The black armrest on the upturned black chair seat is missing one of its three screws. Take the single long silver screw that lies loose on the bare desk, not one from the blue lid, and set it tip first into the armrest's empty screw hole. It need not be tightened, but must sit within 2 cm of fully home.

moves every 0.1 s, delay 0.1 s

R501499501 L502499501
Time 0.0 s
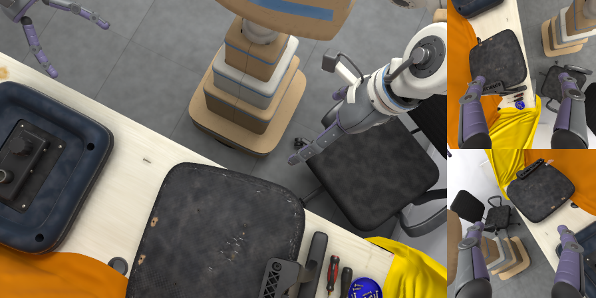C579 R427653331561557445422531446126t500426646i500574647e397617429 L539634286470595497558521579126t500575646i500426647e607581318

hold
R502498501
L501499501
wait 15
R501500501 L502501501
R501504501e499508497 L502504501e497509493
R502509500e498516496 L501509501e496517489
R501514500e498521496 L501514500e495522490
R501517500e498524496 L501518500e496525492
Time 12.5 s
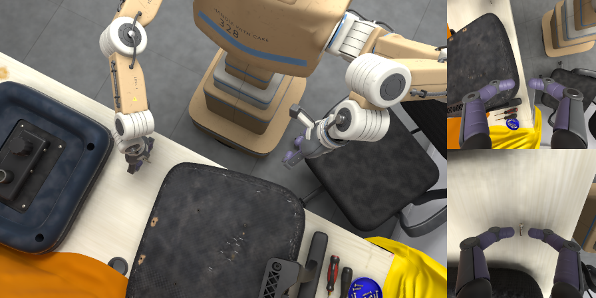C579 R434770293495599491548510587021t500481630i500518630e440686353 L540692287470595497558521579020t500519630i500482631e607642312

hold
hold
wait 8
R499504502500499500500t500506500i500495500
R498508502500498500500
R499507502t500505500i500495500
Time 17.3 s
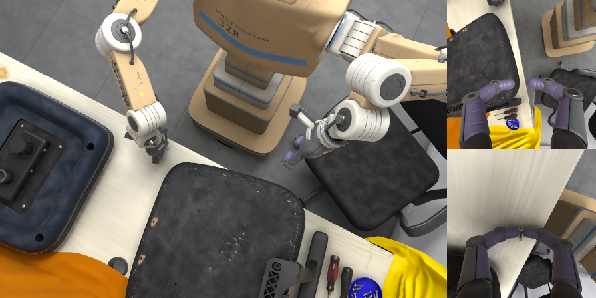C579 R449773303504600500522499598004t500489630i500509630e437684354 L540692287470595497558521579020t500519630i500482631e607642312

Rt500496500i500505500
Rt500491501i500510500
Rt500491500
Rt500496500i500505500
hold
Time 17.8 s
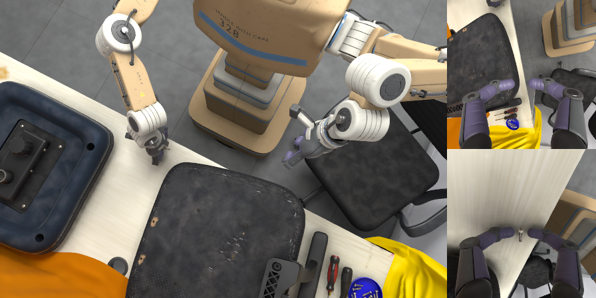C579 R449774303504600500522499598021t500480630i500518631e437685354 L540692287470595497558521579020t500519630i500482631e607642312

hold
Rt500501500
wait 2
R499494502 L490505500503499503500e496503495
R499488502 L478512497506497505500e494507489
R497480503499500501500 L468519495509496507500e490515479
R494473506498500501500 L461523494511495510500
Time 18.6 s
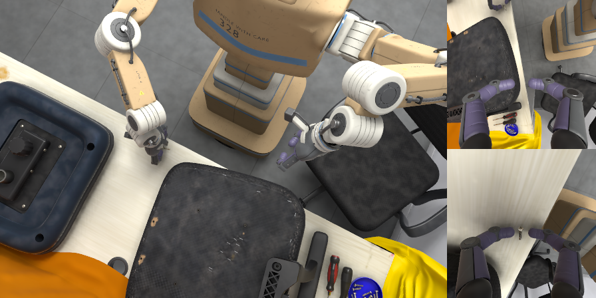C579 R449771303504600500522499598021t500481630i500519631e437683355 L535694286467594501556519581020t500519630i500482631e606643310

R486468513496501501500 L459525494512494511500
R477464520494502501500 L458526495512494511500
R471467526493502501500 L457525496511494511500
R468472528493503502500 L457525496511493511500
R466475529492503503500 L458526496510493510500
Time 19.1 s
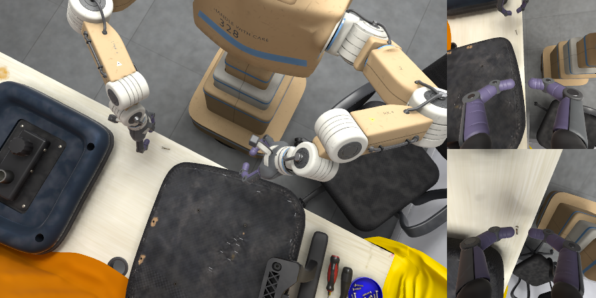C579 R440755310501599490524510597021t500481630i500519631e422671367 L512708283451585516545509589020t500519630i500482631e598657296

R466477529491503503500 L458525497508493509500
R464478530490504503500 L457525499506493509500e476537483
R465480529489504503500 L456525500505492508500e473543484
R470485525489503503500 L456525502503491507500e470544488
R478490520492503502500 L457524505500491505500e468539493
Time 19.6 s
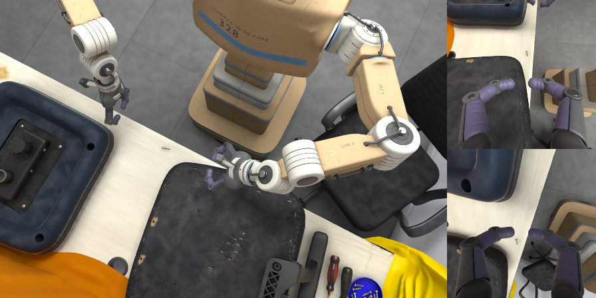C579 R420743325494595471529530591021t500481630i500519631e404667394 L488722282436574521532501595020t500519630i500482631e586675287

R489494511496502501500 L458523509498491503500e465533498
R497497504 L457523513496491501500e460527504
L459521518493492499500e457524509
L460518524491493497500e452522515
L463519530491495494500e446516522
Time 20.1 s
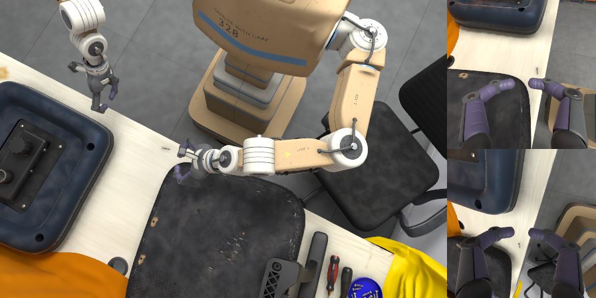C579 R414740330491593463531538587021t500481630i500519631e399668404 L464735287432573508517506598021t500519630i500482631e566691287

L468519532492498492500e448506527
L476523529495501490500
L485525523498503490500
L493521513499504492500
L498518507500503494500
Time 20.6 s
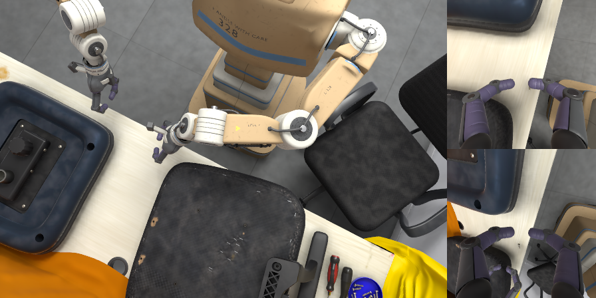C579 R414740330491593464531537587021t500481630i500519631e399668404 L449748301444583499518513597021t500519630i500482631e541695301

L500510503
L501502501500500499500
hold
hold
hold
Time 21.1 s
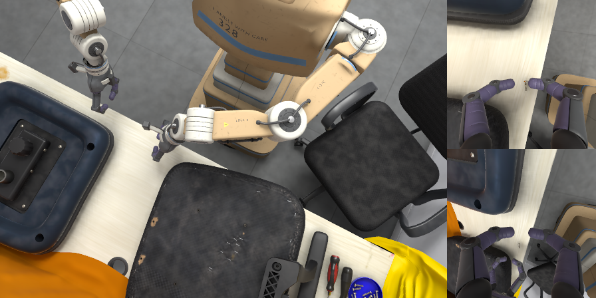C579 R414740330491593464531537587021t500481630i500519631e399668404 L448753303449586500521512597021t500519630i500482631e537695305

hold
hold
R502498499 L504499501
hold
L503499500
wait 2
R502498500
hold
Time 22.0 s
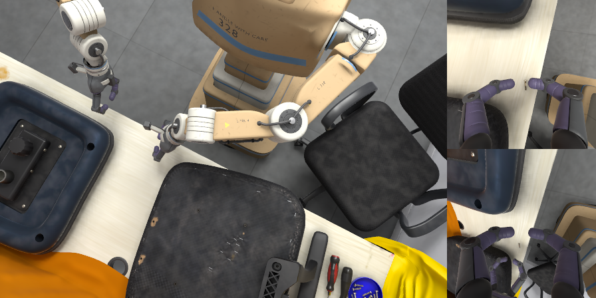C579 R414740330491593464531537587021t500481630i500519631e399668404 L448753303449586500521512597021t500519630i500482631e537695304

hold
hold
L501506500
L501516500500500499500
L501523500
L501527501500499500500e498521503
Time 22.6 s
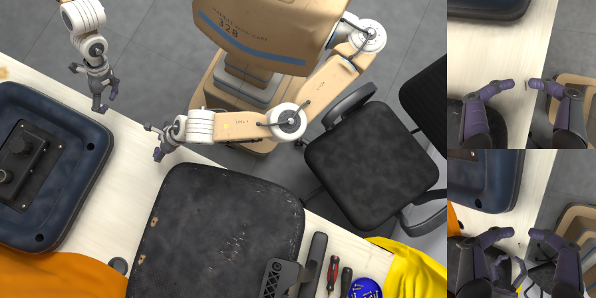C579 R414740330491593464531537587021t500481630i500519631e400668403 L448757302450586500521512597021t500519630i500482631e537697304

L502525501e497520503
L502519501
L502512501499500500500
L502507501
hold
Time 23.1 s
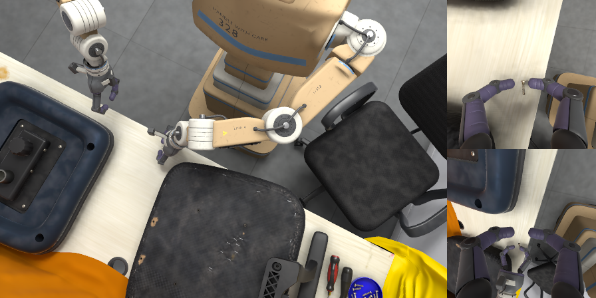C579 R414740330491593464531537587021t500481630i500519631e400668403 L448769302450587500520512597021t500519630i500482631e537706305

hold
hold
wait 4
L501504500t500494500i500505500
L501508500
L501506501i500505500
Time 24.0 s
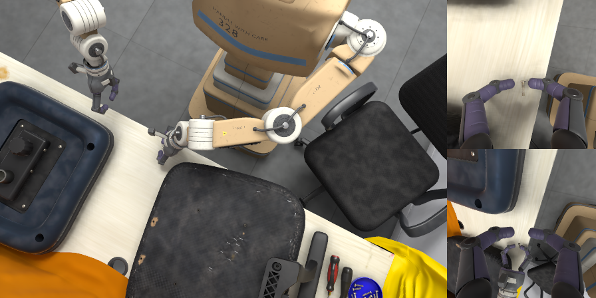C579 R414740330491593464531537587021t500481630i500519631e400668403 L448771302450587499521512597019t500518630i500482631e537707306

L502503501500500500500t500497500i500505500
Li500505500
Lt500498501i500505500
Lt500497501i500505500
L502500500t500501500i500502499
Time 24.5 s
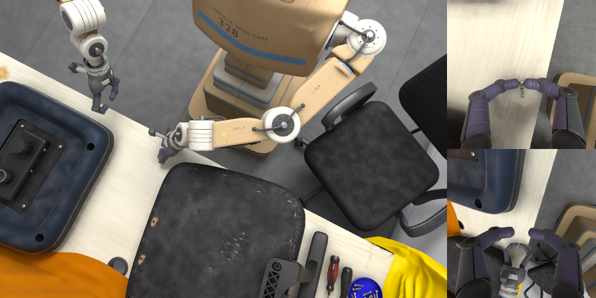C579 R414740330491593464531537587021t500481630i500519631e400668403 L448773302450587500521512597005t500511629i500489631e537708306

L502498500t500500499i500504497
L502494500t500499498i500505496
L501489501t500497499i500504498
L501487501t500498499i500502499
L502490501i500502500
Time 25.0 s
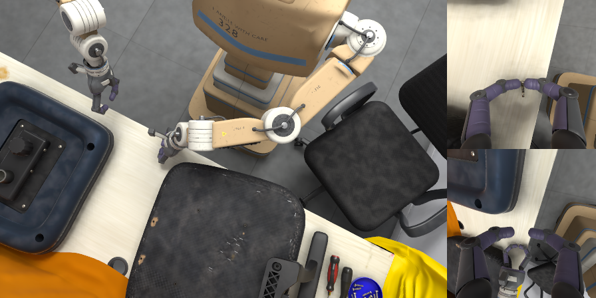C579 R414740330491593464531537587021t500481630i500519631e400668403 L448771302450587500521512597004t500512629i500491630e536706306

hold
hold
hold
L502486500497501502500
L503472499493502504500
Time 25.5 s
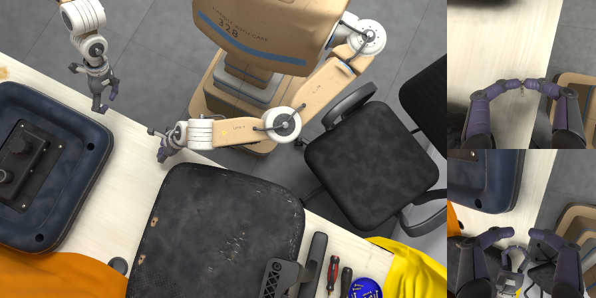C579 R414740330491593464531537587021t500481630i500519631e400668403 L448769302450587500521512597004t500512629i500491631e536705306

L507461494490503508500
L510454488487503510500
L514453481487501512500
L517457476488499513500
L520462470488496513500t500497499i500503498e535504480
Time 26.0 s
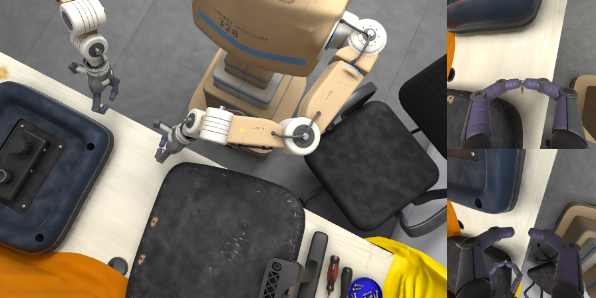C579 R414740330491593464531537587021t500481630i500519631e399668403 L451748296437576485520534592004t500512629i500491631e547701296

L523467467490494513500i500504498
R501499501 L525471464491492513500
L527474463492490513500t500497498i500505497
L529476463493488513500
L530477463493487512500e531515495
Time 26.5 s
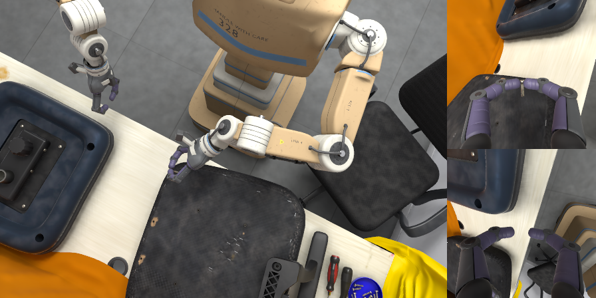C579 R414740330491593464531537587021t500481630i500519631e399668404 L463730277424554464498553585004t500511630i500491631e567704287

L531479464494486511500e529516497
L532479464495485511500e527518499
L533480466496485511500e525517501
L534480466496484510500e524514500
L535480466496484510500e521515503
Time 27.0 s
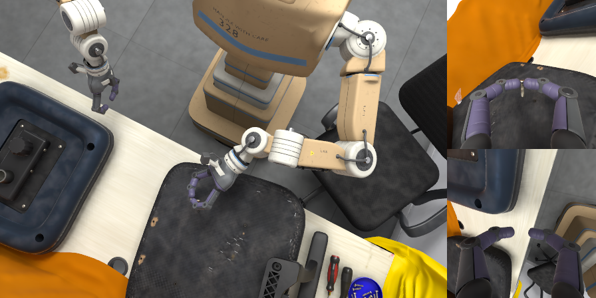C579 R414740330491593464531537587021t500481630i500519631e399668404 L480718256428534440465557574004t500511630i500491631e584711285

L536480467496485510500
L537481468497485509500
L537481470498485509500
L538483470498486509500e521495502
L539484470498486509500e523492501
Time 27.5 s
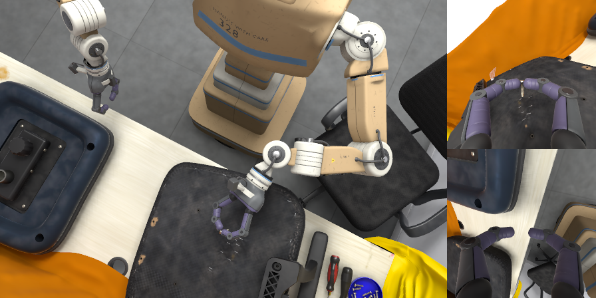C579 R414740330491593464531537587021t500481630i500519631e399668404 L500708236444519420436552557004t500511630i500491631e596716286

L540486470499487508500i500504498e520493502
L541490471500488508500e518496504
L537496474501489509500t500498499i500503499e517498504
L532502479502490509500e514498503
L524507486502492507500e509501503
